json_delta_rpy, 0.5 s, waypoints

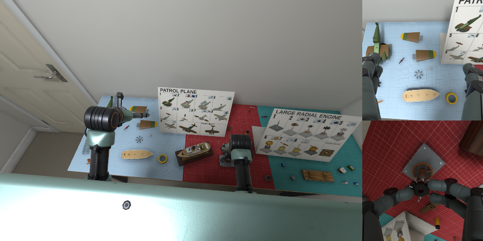R 369 -243 86, 7 -14 -99, 74 68 -5, 20, tips 0 -21 129, 12 15 130, -12 17 131. L 460 261 318, 61 6 -79, -2 -100 -9, 126, tips 0 75 145, 12 -74 147, -12 -74 147. Base. Camera 119 6 863, 51 4 -86, 8 -100 0

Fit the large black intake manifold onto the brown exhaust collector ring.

{"right": {"position": {"x": -0.1, "y": 0.5, "z": -12.5}, "rotation": {"roll": 0.0, "pitch": 0.5, "yaw": 0.4}, "grip": 0.04, "thumb": {"thumb_x": 0.0, "thumb_y": 2.1, "thumb_z": -1.3}, "index": {"index_x": 0.0, "index_y": -1.2, "index_z": -0.7}, "middle": {"middle_x": 0.0, "middle_y": -4.0, "middle_z": -2.0}}, "left": {"position": {"x": 0.2, "y": -0.4, "z": 0.0}, "rotation": {"roll": 0.0, "pitch": 0.5, "yaw": 0.0}}, "base": {"forward": -0.1, "left": -0.3, "turn_left": 0.0}}
